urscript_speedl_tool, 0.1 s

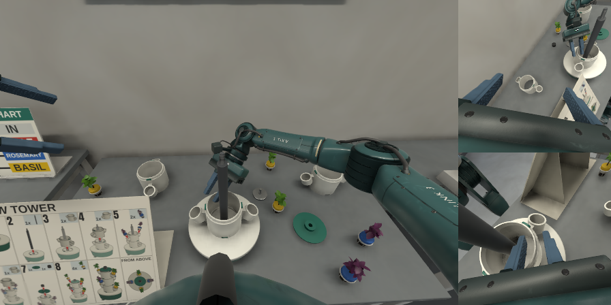R -51 452 325, -52 68 -53, -74 -3 68, 30. L -340 180 296, 46 67 59, 42 42 -80, 110. Base. Camera 624, 0 66 75, 100 0 0

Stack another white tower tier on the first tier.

speedl(in_tool([0.007, -0.020, -0.117, -0.46, -0.02, 0.40]), a=5) # right
rq_move(186) # right
speedl(in_tool([0.000, 0.000, 0.000, 0.00, 0.00, 0.00]), a=5) # left
rq_move(0) # left
set_base([0.000, 0.000, 0.00])
